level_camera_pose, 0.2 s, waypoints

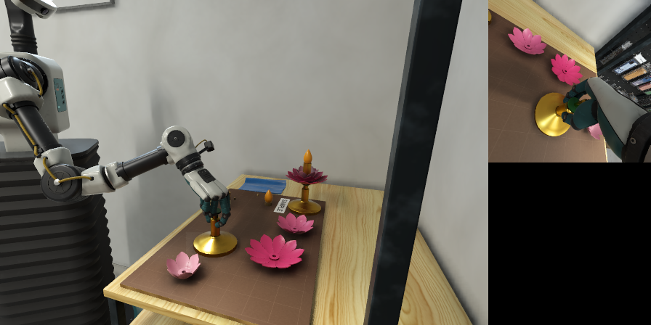R -72 324 639, 0 100 1, 84 1 -55, 18, tips 15 31 124, 24 63 126, 6 64 125, -10 42 56, -22 42 51. Base. Camera 407, 0 26 97, 100 -1 0
R482581410500600501584501445018t500500500i500500500m500500500r500500500l500500500 B500500500

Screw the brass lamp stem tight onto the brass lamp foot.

R482581410500600500509500400003t501511497i498492498m500494498r500499501l501499501
